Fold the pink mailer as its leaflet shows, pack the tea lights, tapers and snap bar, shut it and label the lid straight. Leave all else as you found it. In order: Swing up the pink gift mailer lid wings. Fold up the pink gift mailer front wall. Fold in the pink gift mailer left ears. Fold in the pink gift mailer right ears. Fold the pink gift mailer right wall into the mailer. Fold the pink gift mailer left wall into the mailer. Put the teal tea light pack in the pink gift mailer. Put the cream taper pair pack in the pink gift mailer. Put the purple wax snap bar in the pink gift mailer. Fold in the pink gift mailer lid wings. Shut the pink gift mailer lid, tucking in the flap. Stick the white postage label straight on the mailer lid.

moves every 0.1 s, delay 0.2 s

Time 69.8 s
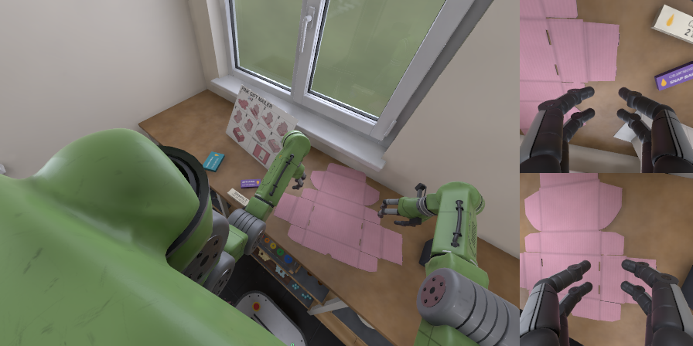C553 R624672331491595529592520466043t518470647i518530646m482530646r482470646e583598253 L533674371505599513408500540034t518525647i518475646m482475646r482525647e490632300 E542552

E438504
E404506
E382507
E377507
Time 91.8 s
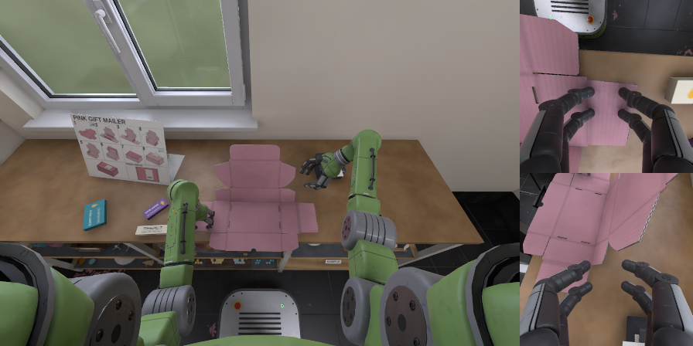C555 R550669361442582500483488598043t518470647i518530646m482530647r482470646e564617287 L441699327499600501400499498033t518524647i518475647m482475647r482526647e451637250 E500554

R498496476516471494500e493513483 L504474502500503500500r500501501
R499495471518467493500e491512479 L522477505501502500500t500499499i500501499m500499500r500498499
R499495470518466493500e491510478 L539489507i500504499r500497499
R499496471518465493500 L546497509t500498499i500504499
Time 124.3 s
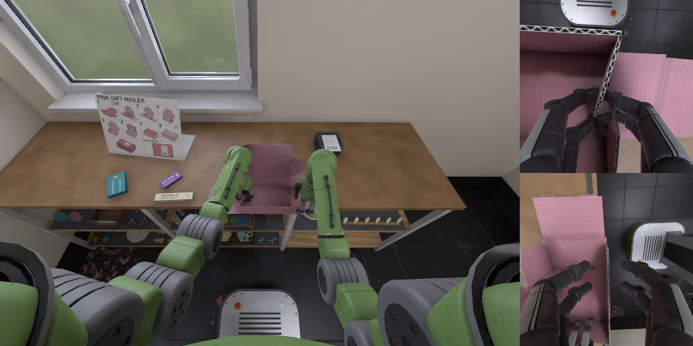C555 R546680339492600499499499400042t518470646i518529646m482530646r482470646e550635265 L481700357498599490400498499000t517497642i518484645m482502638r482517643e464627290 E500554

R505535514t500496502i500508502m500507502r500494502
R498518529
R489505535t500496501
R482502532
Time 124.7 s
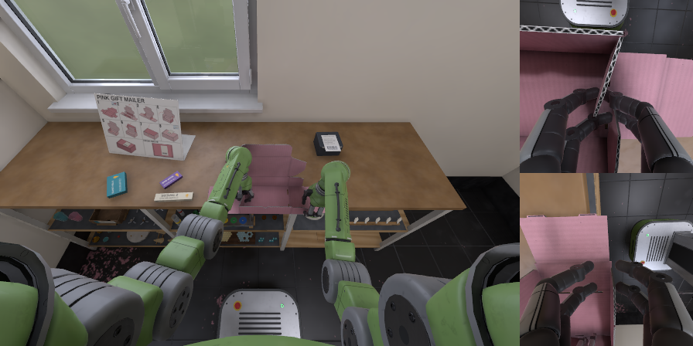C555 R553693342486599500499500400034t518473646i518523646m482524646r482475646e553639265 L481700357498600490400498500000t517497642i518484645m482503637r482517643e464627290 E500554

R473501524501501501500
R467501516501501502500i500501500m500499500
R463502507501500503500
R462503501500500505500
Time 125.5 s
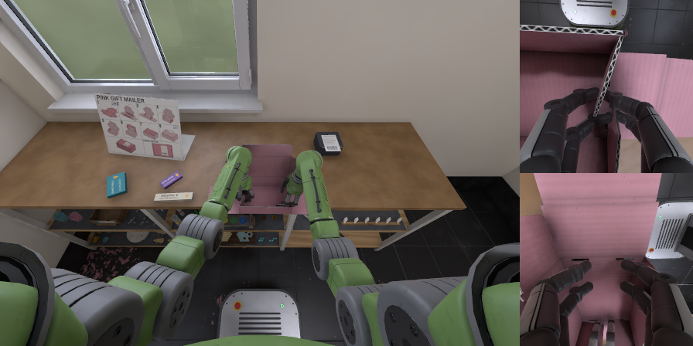C555 R529695354479598500499500400041t518471646i518529647m482528647r482471647e549635278 L481700357498599490400498500000t517497642i518484645m482503637r482517643e464627290 E500554

R499500500501500501500
hold
Rm500501500
hold
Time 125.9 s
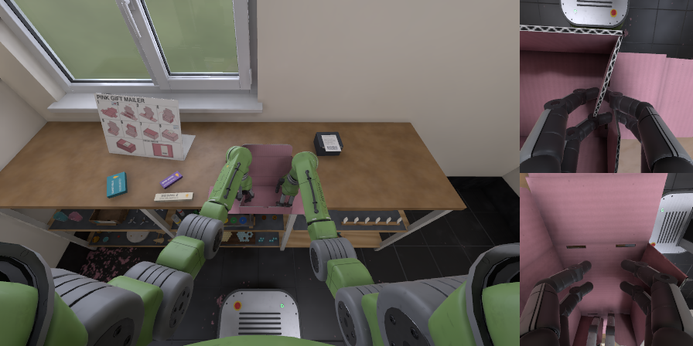C555 R525695354476597501499500400041t518471646i518529647m482528647r482471647e548636278 L482700357498599490400498500000t517497642i518484645m482503637r482517643e464627290 E500554

hold
R500501501
hold
Rm500501500
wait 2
R519498504
R539496506501500500500m500501500
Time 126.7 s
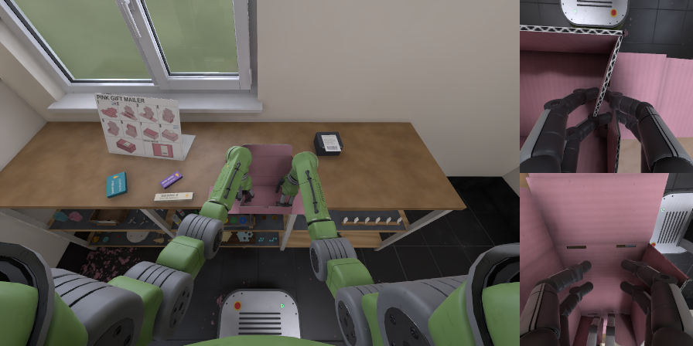C555 R525695354476597501499500400041t518471646i518529647m482529647r482471647e548636278 L482700357498599490400498500000t517497642i518484645m482503637r482517643e464627290 E500554

R549497506502501500500
R550501504503501501500
R550501503502500502500
R548500504501500503500m500499500
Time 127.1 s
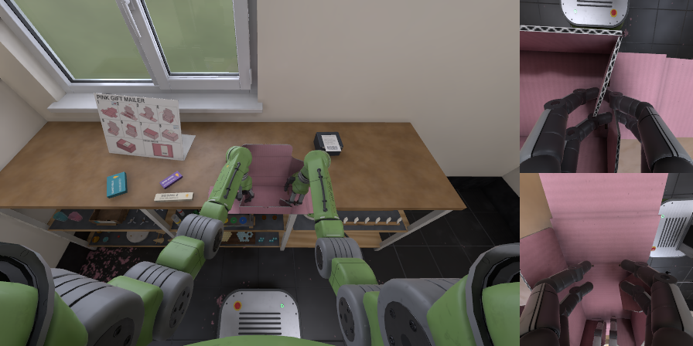C555 R538694356476597502498502400041t518471646i518529647m482529647r482471647e552635278 L482700357498599490400498500000t517497642i518484645m482503637r482517643e464627290 E500554

R541500512500500504500
R531501522500500505500
R516500535500500507500e517482539
R501500541500500508500 Le500499504
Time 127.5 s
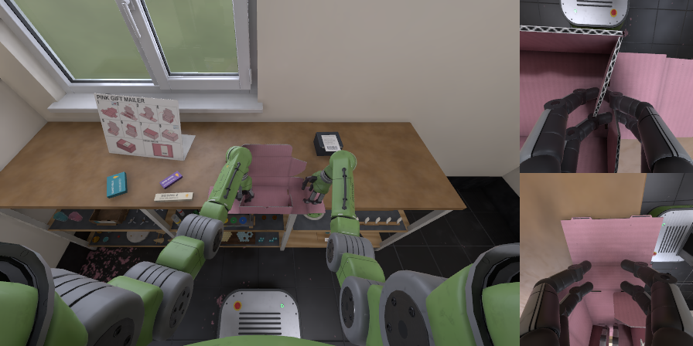C555 R557695359471595504498504400041t518471646i518529647m482529647r482471647e559634281 L481700357498600490400498500000t517497642i518484645m482503637r482517643e464627290 E500554

R479500530500500509500
R464500512501501509500
R467503490501501504500
R480502476500500498500
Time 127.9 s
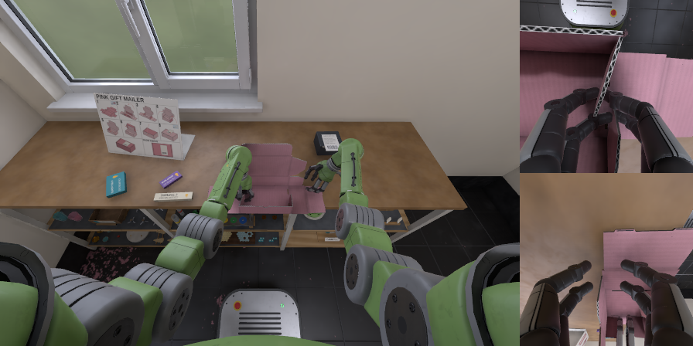C555 R558694372459591503498503400041t518471646i518529647m482529647r482471647e564624297 L481699357498599490400498500000t517497642i518484645m482503637r482517642e463626289 E500554

R486502470500500495500
R485502471500500495500
R478503476500500496500r500503499
R472503483
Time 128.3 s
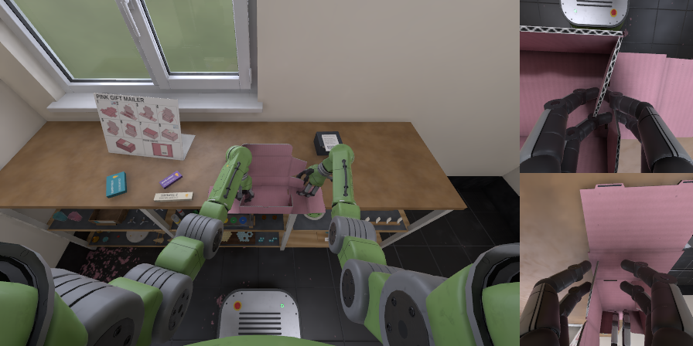C555 R548694365459591504497503400041t518471646i518529647m482529647r482469647e559631288 L481699357498599490400498500000t517497642i518484645m482503637r482517642e464626289 E500554

R468502491r500505499
R467501498
R467502504
R469502507m500501500
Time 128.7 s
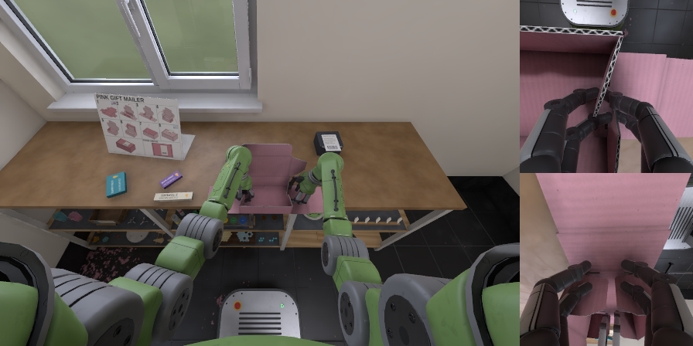C555 R538695358463593505497504400041t518471646i518529647m482529647r482471646e554635279 L481699357498599490400498500000t517497642i518484645m482503638r482517643e464626290 E500554

R480501506
R492500502r500499501
Rr500498501
hold
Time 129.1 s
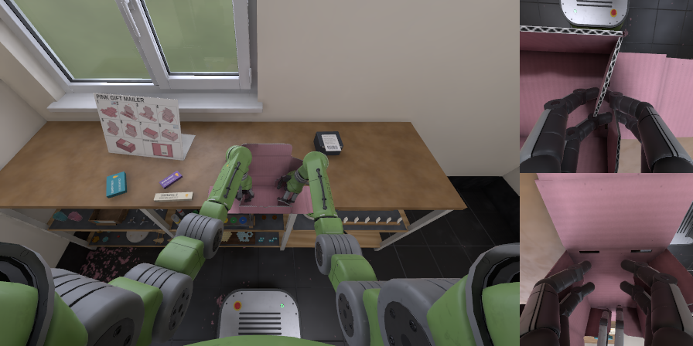C555 R527696360463593504498504400041t518471646i518529647m482529647r482474646e551635280 L482699357498599490400498500000t517497642i518484645m482503637r482517642e464626290 E500554

Rr500498500
R502491497500500499500
R504479492500500498500r500498500
R507471489500499496500r500498500
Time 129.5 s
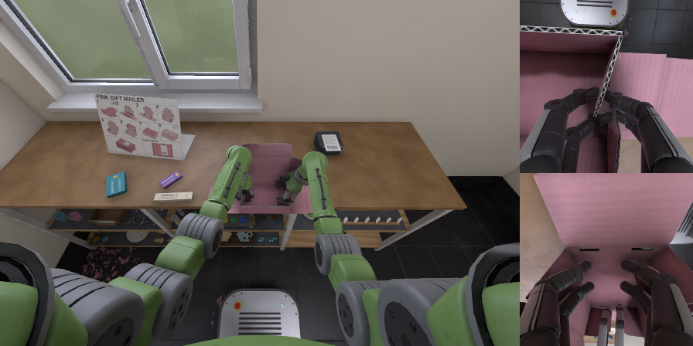C555 R526696360463593504497504400041t518471646i518529647m482529647r482472647e550635280 L481699357498599490400498500000t517497642i518484645m482503637r482517643e464626290 E500554

R508470489500500495500e500499492
R510471490500500495500e500499494
R511471491500500494500
R512479494497508496500r500501500
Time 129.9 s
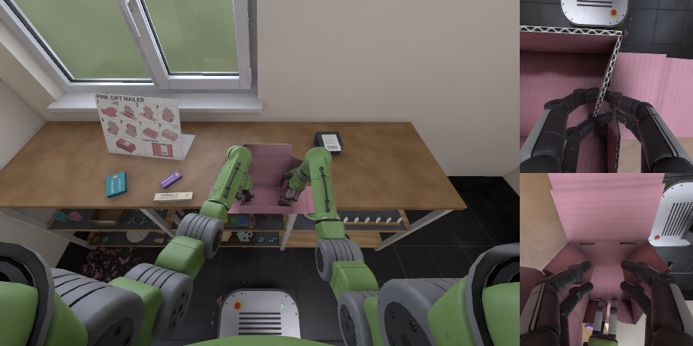C555 R529685356467594505497505400041t518471646i518529647m482529647r482471647e550634276 L482699357498599490400498500000t517497642i518484645m482503637r482517642e464626290 E500554

R512490496494520499500
R513498497492528502500
R513500497491530503500
R513500497491531503500
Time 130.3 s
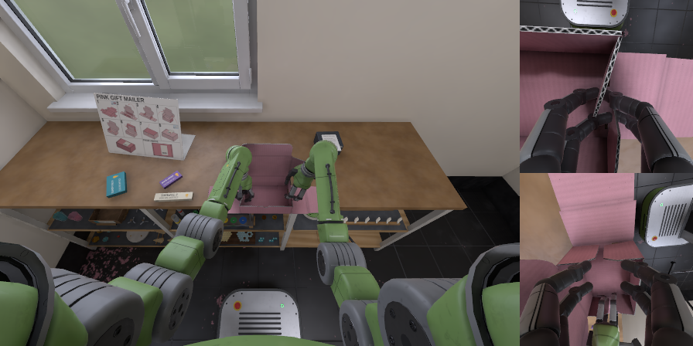C555 R534677353472596506485502401041t518471646i518529647m482529647r482471647e551633274 L482699357498599490400498500000t517497642i518484645m482503638r482517642e464626290 E500554

R512500497491530502500
R512500498492530502500
R512500498492530502500
R512500498492530502500
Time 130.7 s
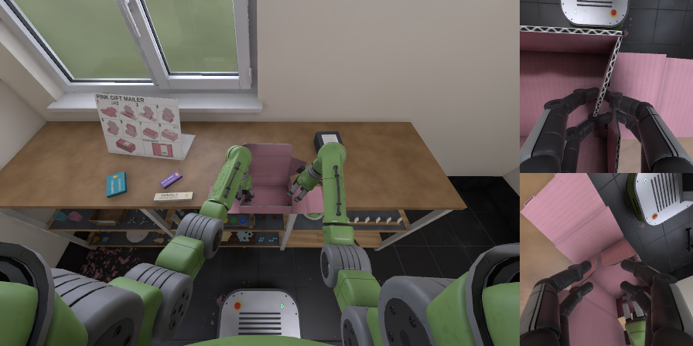C555 R539676352472596507444489418041t518471646i518529647m482529647r482471647e552632272 L481699357498599490400498500000t517497642i518484645m482503637r482517643e464626290 E500554

R512500497491530502500
R513500497491530502500
R514501497492530503500
R519505495492528504500
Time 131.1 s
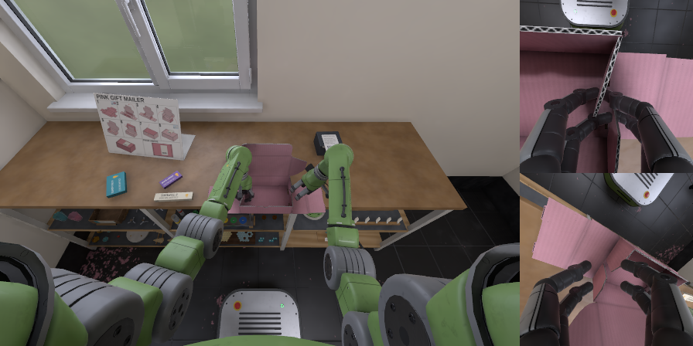C555 R544676351472596508416479451041t518471646i518529647m482529647r482471647e554630271 L481699357498599490400498500000t517497642i518484645m482503637r482517643e464626290 E500554

R525510491492526505500
R533517487494517507500
R539524483498507509500
R543529481500501510500
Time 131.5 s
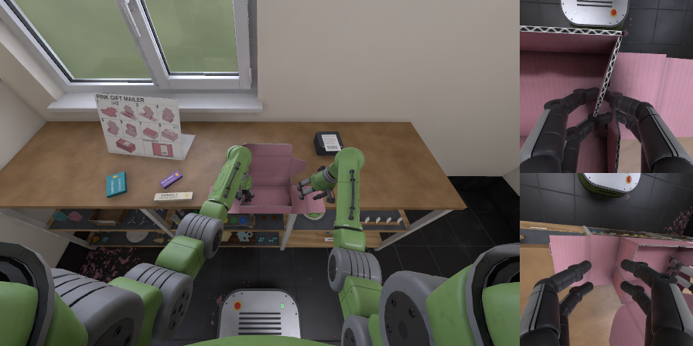C555 R552678348470595508405471491041t518471646i518529647m482529647r482471647e556629269 L482699357498599490400498500000t517497642i518484645m482503638r482517643e464626290 E500554

R543530481500499510500
R533536485500499509500
R519544490500499507500
R501535495500499504500
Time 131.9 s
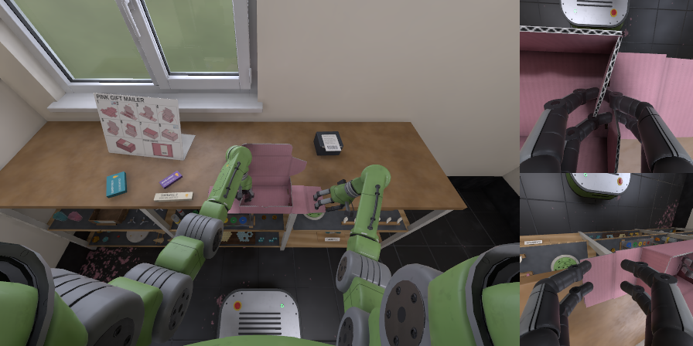C555 R569689341457590509410457497041t518471646i518529647m482529647r482471647e562632267 L481699357498600490400498500000t517497642i518484645m482503638r482517643e464626290 E500554

R486515499
R476501501
R475496501
R482496501500500499500
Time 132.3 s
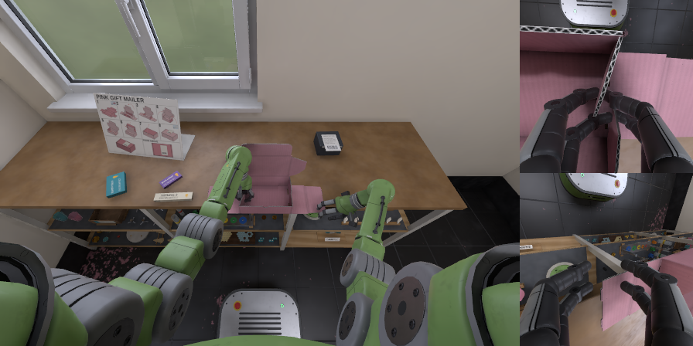C555 R571702338450586508414450496041t518471646i518529647m482529647r482471647e564635267 L481699357498599490400498500000t517497642i518484645m482503637r482517643e463626290 E500554

R492498500
hold
R500501500500500500500
hold
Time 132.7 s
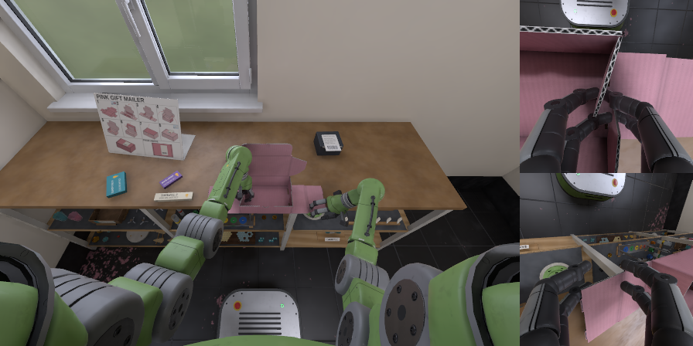C555 R564700338451587508413451496041t518471646i518529647m482529647r482471647e562635265 L482699357498599490400498500000t517497642i518484645m482503637r482517643e464626290 E500554

R499500501
R498493501500500498500
R497483501500501494500e494500494
R492472501500501493500e492499492
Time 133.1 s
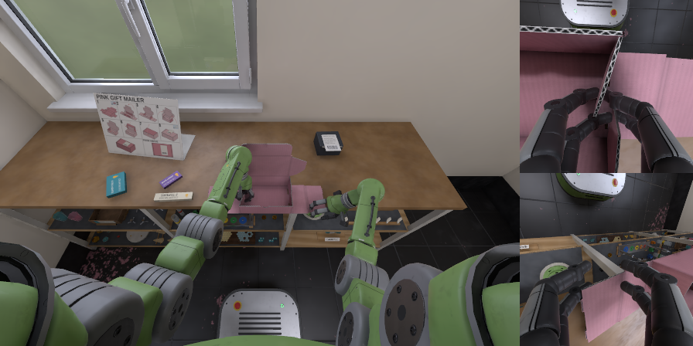C555 R564701338451587508413451496041t518471646i518529647m482529647r482471647e561635265 L481699357498599490400498500000t517497642i518484645m482503637r482517643e464626290 E500554

R485463503500500494500
R480459503500500495500
R478458503499500496500
R474462503499500496500
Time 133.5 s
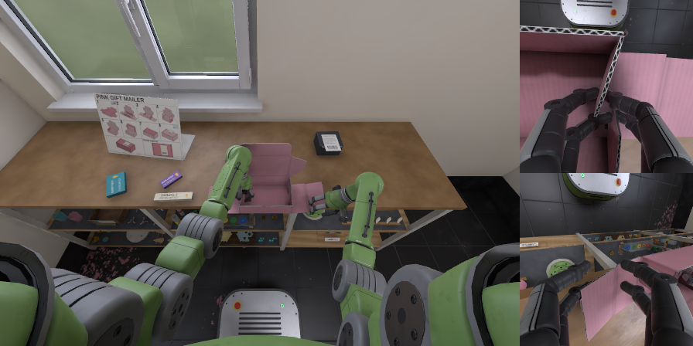C555 R561690339459591509409459497041t518471646i518529647m482529647r482470647e558634262 L481699357498599490400498500000t517497642i518484645m482503637r482517643e464626290 E500554

R468466502499500496500 Lm500501500
R461475501500500497500r500503499 Lm500502500
R456482501500500498500
R455488501499500498500r500504499 Lm500505499
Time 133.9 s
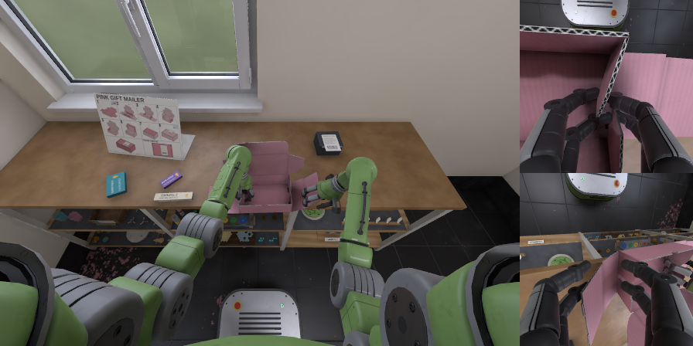C555 R551674339466593509406466498041t518471646i518529647m482529647r482469647e555630261 L481699357499599490400499500000t517497642i518484645m482503638r482517643e464626290 E500554

R455491502499499498500 Lm500506497
R455499502500499498500r500503500 Lm500508496
R455509501500500498500
R461520500500500498500
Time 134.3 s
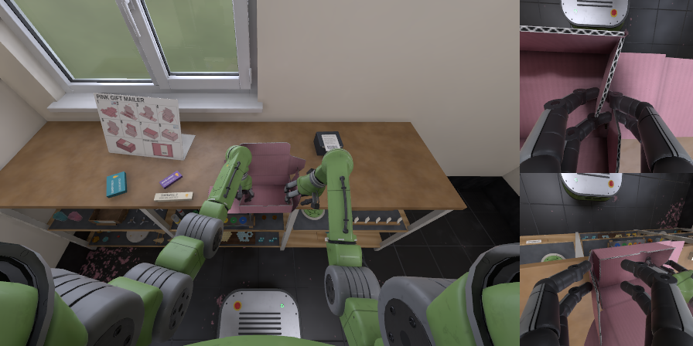C555 R534668340470595509405470498041t518471646i518529647m482529647r482471646e551628260 L481699357499599490400498499000t517497642i518484645m482502639r482517643e464626290 E500554

R467527501500500498500
R490514500500500498500r500506499
R518488500
R539474503500500502500r500502500
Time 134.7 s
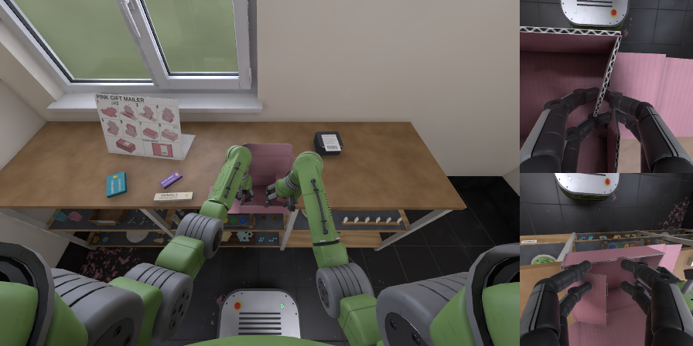C555 R517675340474596508404474498041t518471646i518529647m482529647r482470647e547630261 L481699357498600490400498499000t517497642i518484645m482503639r482517643e464626290 E500554

R547474508500500504500
R550480513500500505500r500499501
R551485517500499506500r500499501
R550490520500499507500r500498500
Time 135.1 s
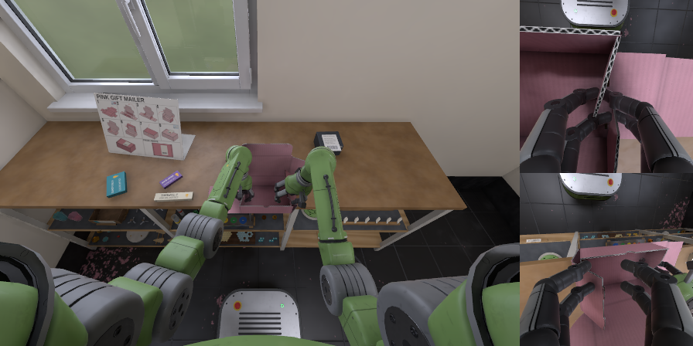C555 R529668341472596509404472498041t518471646i518529647m482529647r482474646e550627261 L482699357499600490400498499000t517497642i518484645m482502639r482517643e464626290 E500554

R550492522500499508500e521491527
R550497523500499508500e524492530
R549504524500500508500r500499500e527493532 Le500501502
R543517519500500506500e524499525 Le500499502
